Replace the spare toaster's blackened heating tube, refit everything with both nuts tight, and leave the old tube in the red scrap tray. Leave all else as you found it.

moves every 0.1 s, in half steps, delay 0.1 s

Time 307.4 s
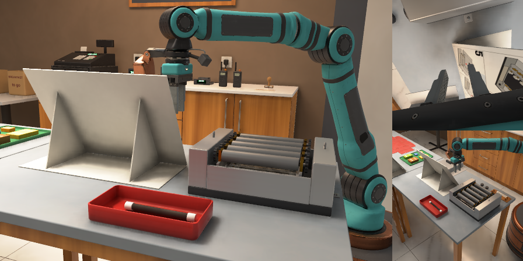C513 R486543492501600500468500405037

R412510597
R414510596
R414510596
R412510595
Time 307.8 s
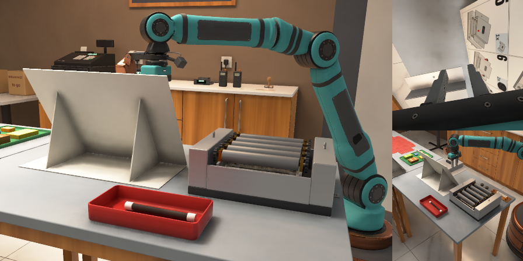C513 R470546510501600500468500405037

R412510597
R412510597
R414510596
R414512596
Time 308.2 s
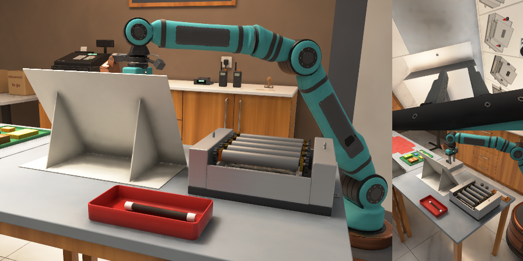C513 R454548527501600500468500405037

R414514594
R414516595
R419518591
R438528572
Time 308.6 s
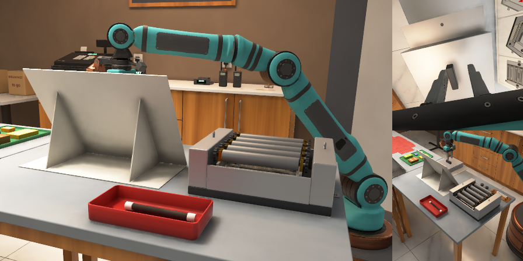C513 R438551544500600500468500405037

R462536544
R485526518
R497512505
hold
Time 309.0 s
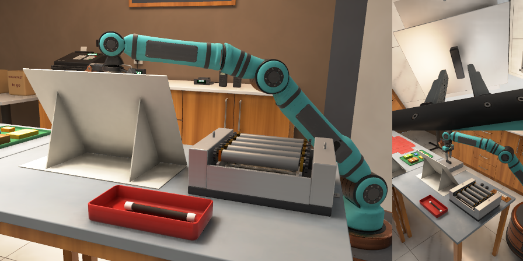C513 R430557552500600500468500405037

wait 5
R504496499
hold
hold
R504512499
R505530496
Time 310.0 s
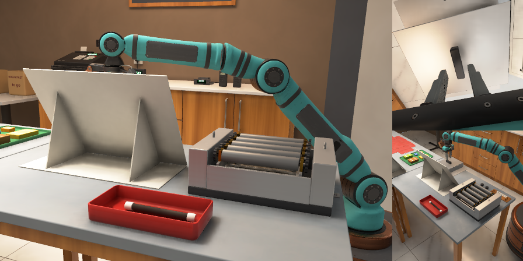C513 R430557552500600500468500405037

R505544496
R504544499
R502538499
R503528501
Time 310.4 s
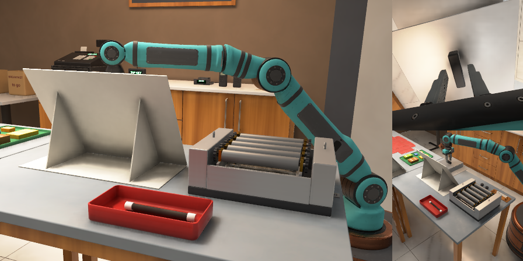C513 R431563551500600500468500405037

R502516499
hold
hold
R504496499500500500463
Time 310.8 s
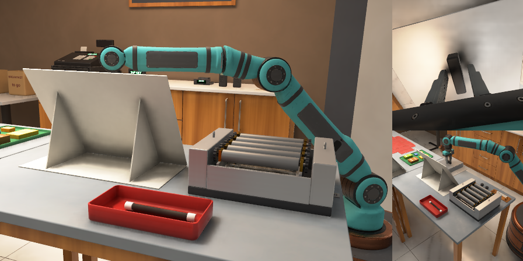C513 R431568551500600500468500405037

hold
hold
hold
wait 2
R503472501
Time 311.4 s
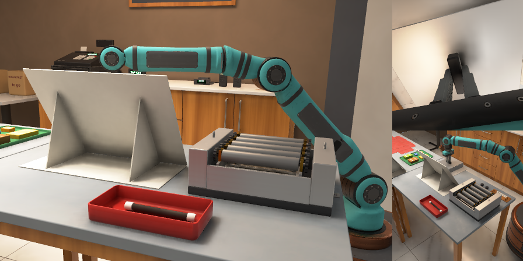C513 R431568551500600500468500405018

R504446501
R510406499
R524378496
R545370489
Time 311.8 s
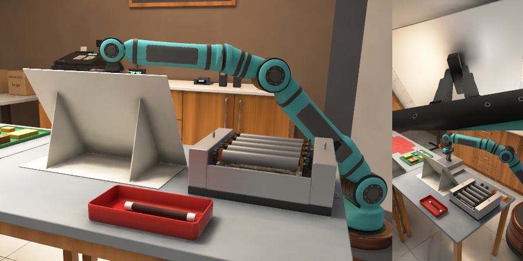C513 R431559551501600500468500405018

R571382485
R598410477
R618434473
R630452471
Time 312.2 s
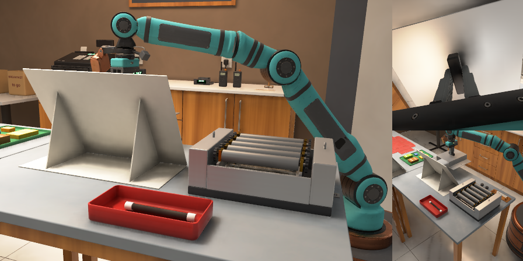C513 R441542549501600500468500405018

R631458470
R632462472
R631462470
R633462468
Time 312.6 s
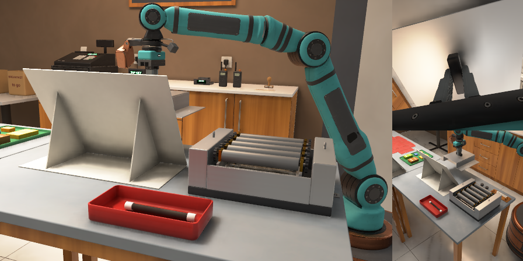C513 R467535543500600500468500405018

R631460464
R628460454
R624460447
R618460437
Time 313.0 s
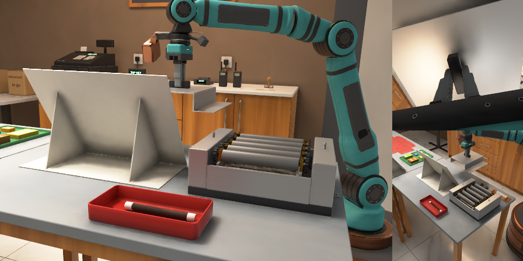C513 R490529536500600500468500405018

R611460430
R605460418
R598460409
R588460400
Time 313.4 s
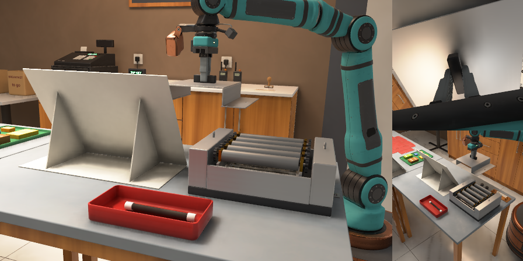C513 R509523523500600500468500405018

R579462392
R570462385
R565462381
R560464378
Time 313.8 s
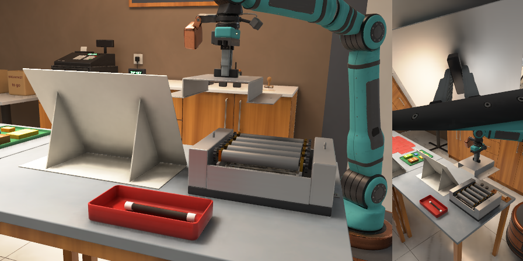C513 R522518507500600500468500405018

R557464377
R552464374
R552464374
R552466374
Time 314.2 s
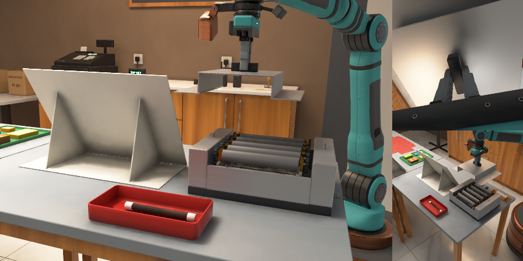C513 R533512483500600501468501405018

R553474376498500501500
R548508388
R540544408
R525586445
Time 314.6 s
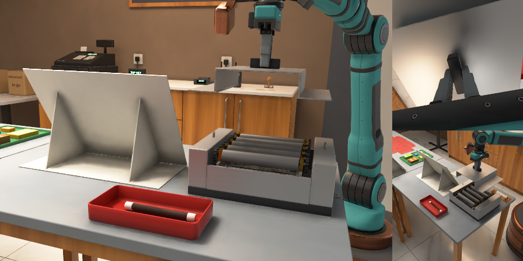C513 R542511462500600500467500405018

R510608475
R501606496
R498586501
R498548501
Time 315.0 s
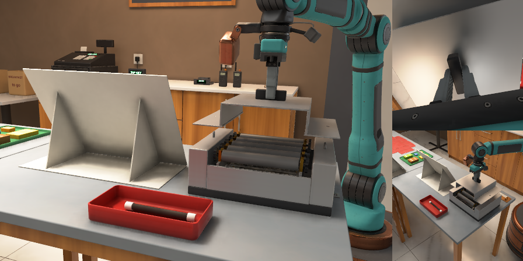C513 R544530457500600500468500405018

R501518502
hold
hold
hold
hold
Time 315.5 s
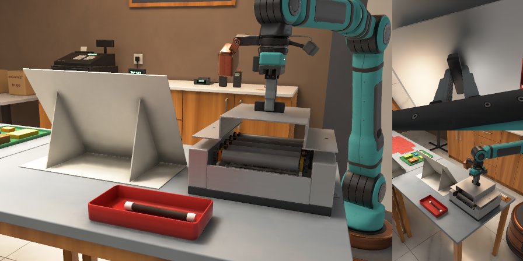C513 R544535456500600500468500405018

hold
R501494502
R499494504
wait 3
R501502502
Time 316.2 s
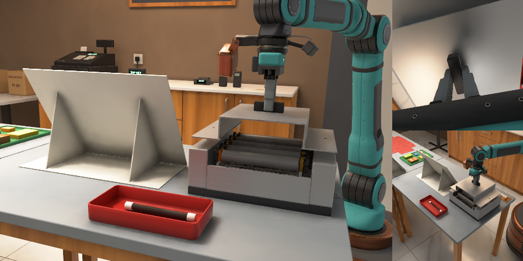C513 R544535457500600500468500405018

R501510502
R503516501
R503514501
R503514501
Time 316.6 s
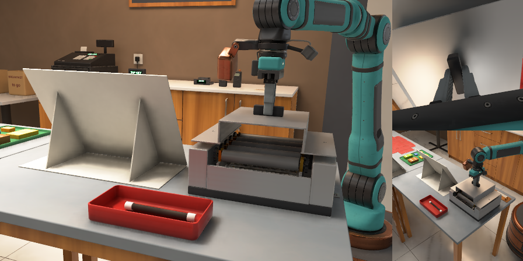C513 R544538457500600500468500405018

R501512502
R501506502
hold
hold
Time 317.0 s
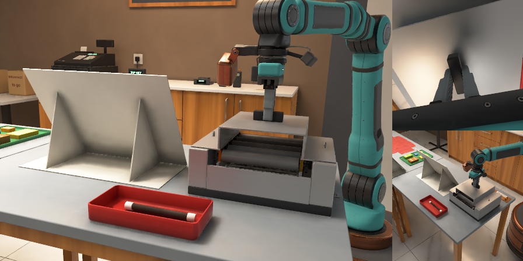C513 R544540457500600500468500405018

R503498501500502500520
hold
hold
hold
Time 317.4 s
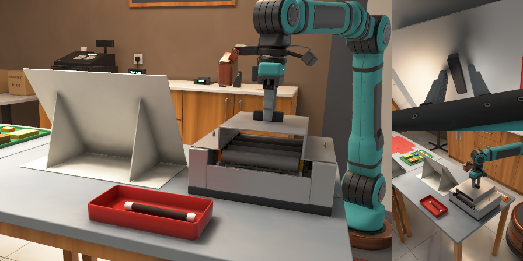C513 R544540457500600500467500406038

R501500502
hold
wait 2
R501470502
R500444506500492500500
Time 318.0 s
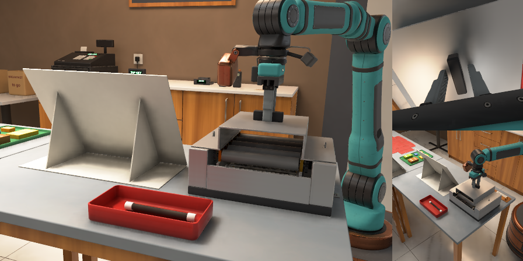C513 R544540457500600500467500406038

R497430529500462500500
R493440553500428500504
R490464575500402500500
R490486582500390500500
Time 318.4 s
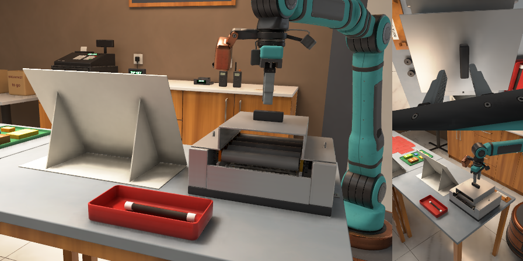C513 R543530462500600500494500400042

R490506586500386500500
R490514584500384500500
R490518586500386500500
R490522585500386500500
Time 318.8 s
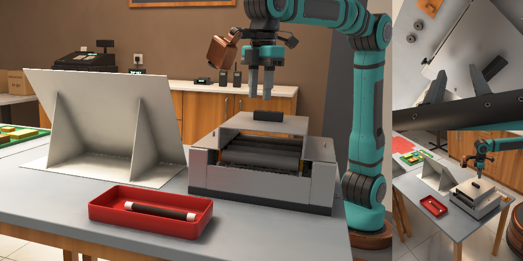C513 R541531477500600500560500420042

R489524584499386501500
R488528585500384500500
R489532585500384500500
R489536585500384500500
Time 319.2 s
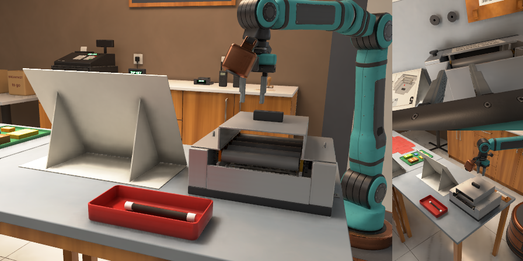C513 R538536492500600500598500479042

R490544584500386500500
R489550584500386500500
R489566582502388500500
R489580580502392501500
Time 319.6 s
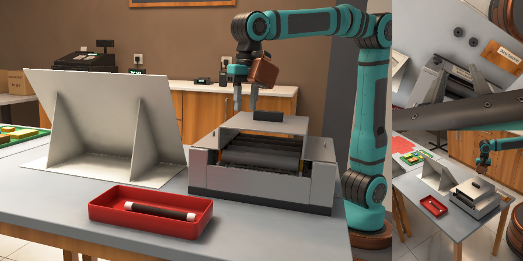C513 R536544507500600500588500548042

R494594568502408501500
R496602551500430500500
R497596528500460500500
R499578513500482500500
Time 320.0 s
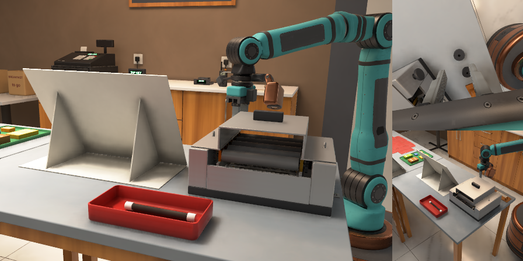C513 R535562518500600500551500586042

R502546503
hold
hold
hold
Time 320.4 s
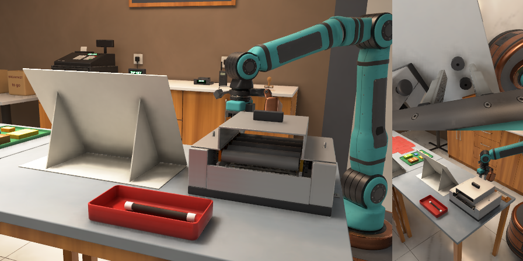C513 R534570519500600500547500588042

hold
hold
hold
R504498498
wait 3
R501514502
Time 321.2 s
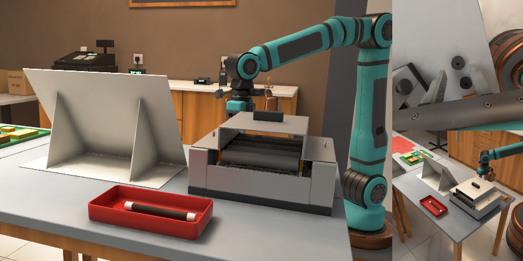C513 R535570519500600500547500588042

R501530502
R501544502
R501546502
R503538501
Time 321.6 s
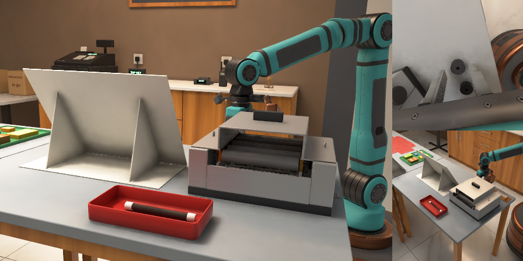C513 R534575519500600500547500588042

R503530501
R502516499
hold
hold
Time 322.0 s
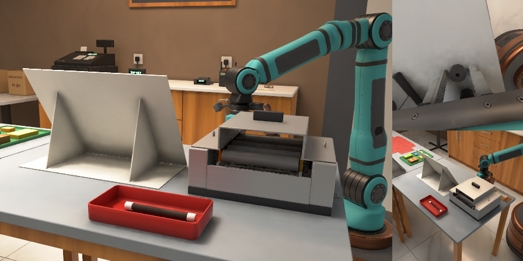C513 R534581519500600500547500588042

R503498501500500500460
R503498501500500500460
R503498501500500500464
hold
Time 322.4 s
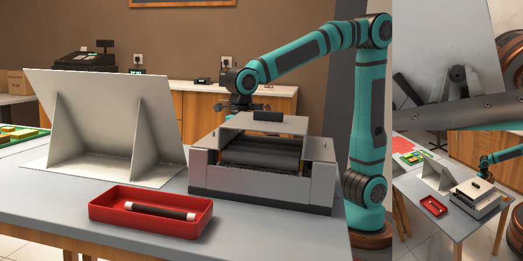C513 R535581519500600500547500588028

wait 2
R502474499
R502448499500498500500
R498410492500496500500
R493390483500490500500
R485380463500482500500
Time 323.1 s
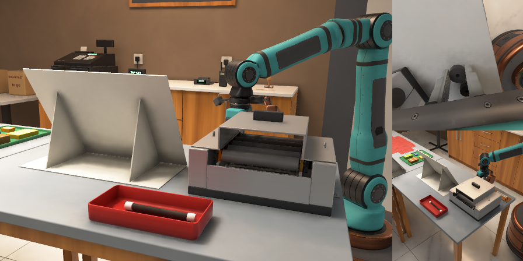C513 R534574519500600500546500589028

R479384445500472500500
R469396424500464500500
R463412409500456500500
R456428397500448500500
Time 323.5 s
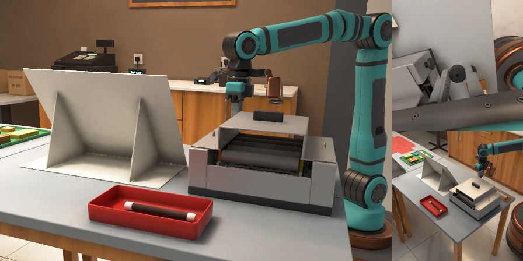C513 R531553510500600500533500595028

R453444388500444500500
R450454383500442500500
R448460378500442502500
R449464378500440502500
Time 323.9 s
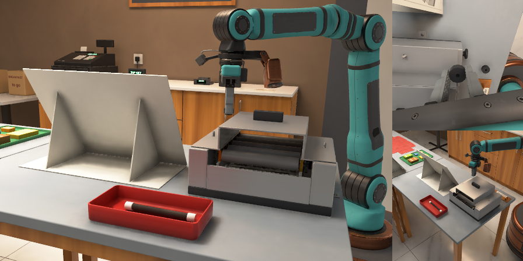C513 R522542492500600500500500600028

R452472383500442500500
R463496410498454500500
R475518441498470499500
R490520473
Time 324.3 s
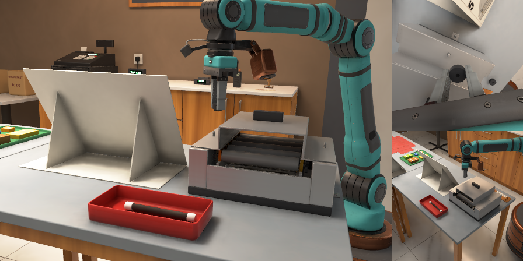C513 R513538471501600501466500594028

R497508490499494502500
hold
hold
R502514501
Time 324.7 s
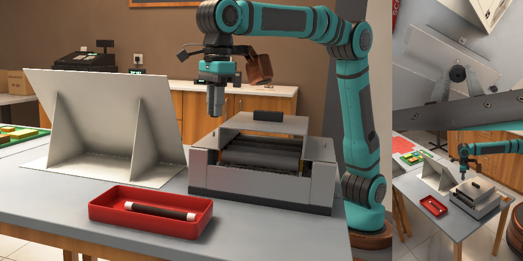C513 R512540468500600500460500592028

R502528501
R502540501
R502538501
R502532501
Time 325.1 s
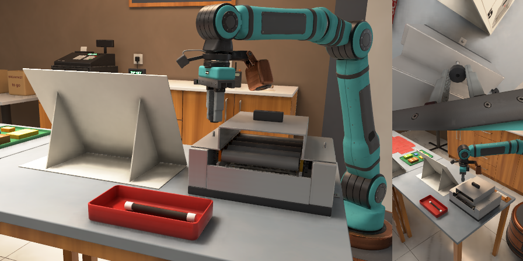C513 R512545468500600500460500592028

R502524501
R502518501
R502512501
hold
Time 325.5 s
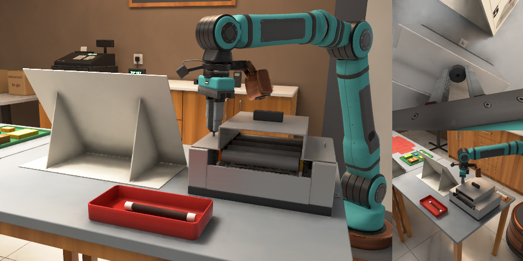C513 R512550468500600500460500592028

hold
R502498501
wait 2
R502502501
R502506501
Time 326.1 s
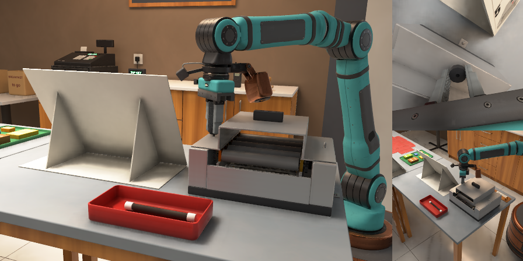C513 R512551468500600500460500592028

R502508501
R502506501500508500500
R502504501500544500500
R502504501500584500500
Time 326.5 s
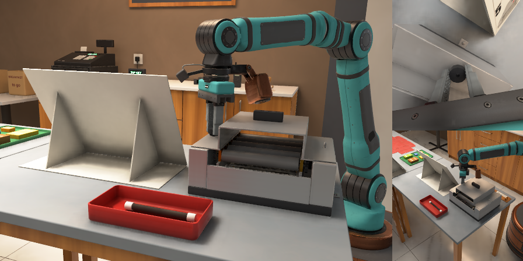C513 R512552468500600500463500593027

R502504501500614500500
R502504500500622500500
R502504500500624500500
R502502500500624500500
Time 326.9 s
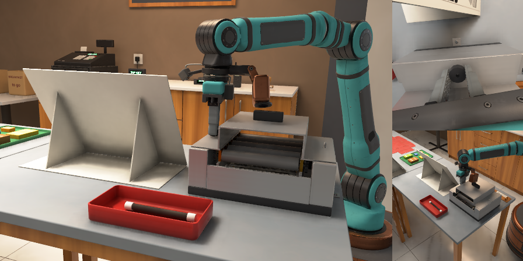C513 R512552468500600500528500596027

R502502499500624500500
R502502499500624500500
R501502499499626501500
R503502500499626502500
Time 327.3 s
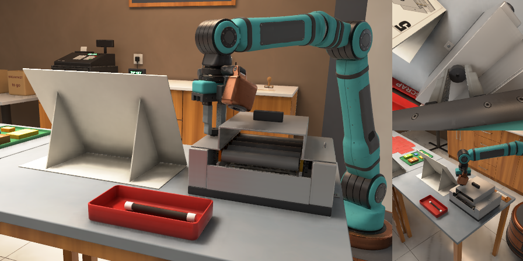C513 R512552468501600500587499550027

R503502499499624502500
R502502500500624500500
R502500500500624500500
R502500500500618500500
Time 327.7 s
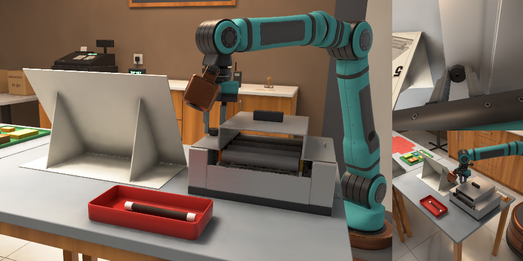C513 R512552468500600500597500475027

R502500499500582500500
R502500499500540500512
hold
R501498502500502500500
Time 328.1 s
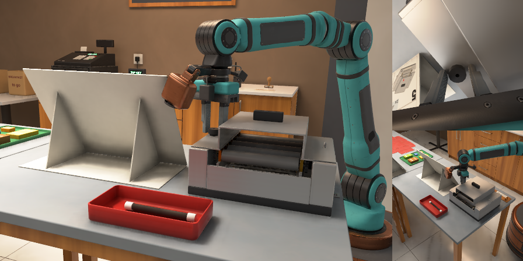C513 R512553468500600500576500435039

hold
R501496502500494500500
R503498500500456500500
R503498500500414500500
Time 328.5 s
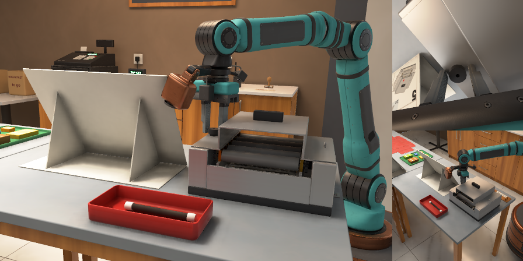C513 R512553468500600500577500436039

R503498500500384500500
R501496502500374500500
R500498500500374500500
R500498500500374500500
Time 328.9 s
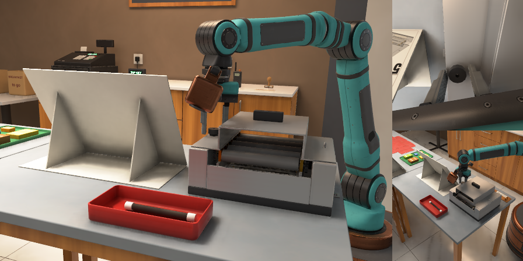C513 R512553468500600500599500490039

R502498500500374500500
R502496501500374500500
R504496502500374500500
R502496501500374500500
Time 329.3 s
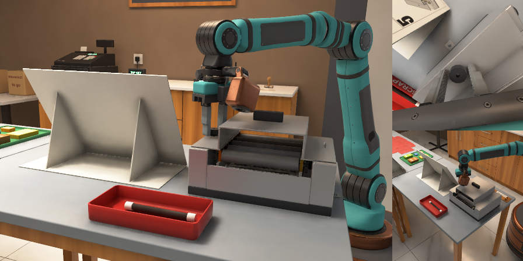C513 R512553468500600500577500564039

R501498502500374500500
R501498502499382498500
R502498501501418498500
R502498500502460500500
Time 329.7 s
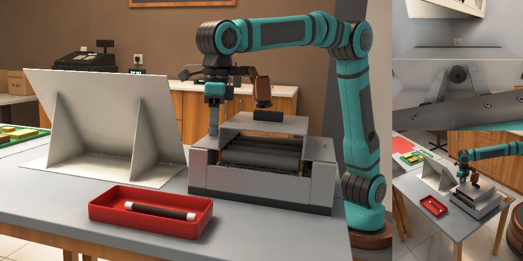C513 R512553468500600499502501600039

hold
R502498500500500500461
hold
hold
